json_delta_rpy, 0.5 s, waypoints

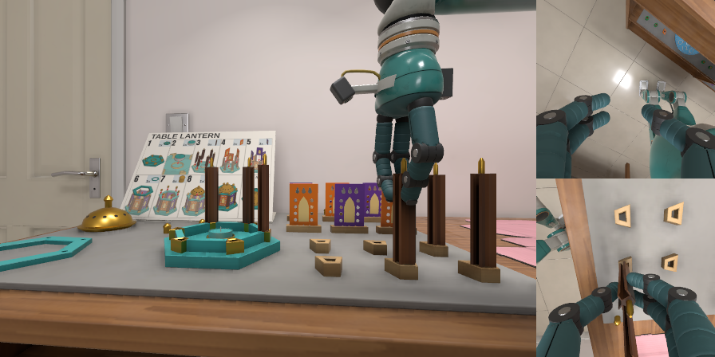R 363 -296 112, 4 -3 -100, 86 -50 5, 4, tips 0 -12 145, 12 9 147, -12 9 147. L 327 324 235, 0 0 -100, 0 -100 0, 35, tips 0 27 145, 12 -25 146, -12 -25 146. Base. Head -25 0. Camera 180 -37 123, 91 -42 0, -42 -91 0

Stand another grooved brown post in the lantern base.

{"right": {"position": {"x": 0.4, "y": 0.7, "z": 16.5}, "rotation": {"roll": 0.0, "pitch": 0.0, "yaw": -0.5}, "grip": 0.00, "thumb": {"thumb_x": 0.0, "thumb_y": 28.9, "thumb_z": -16.5}, "index": {"index_x": 0.0, "index_y": -20.5, "index_z": -11.3}, "middle": {"middle_x": 0.0, "middle_y": -23.5, "middle_z": -11.9}}, "left": {"thumb": {"thumb_x": 0.0, "thumb_y": 0.7, "thumb_z": 0.0}, "index": {"index_x": 0.0, "index_y": -0.5, "index_z": -0.2}, "middle": {"middle_x": 0.0, "middle_y": -0.5, "middle_z": -0.2}}}
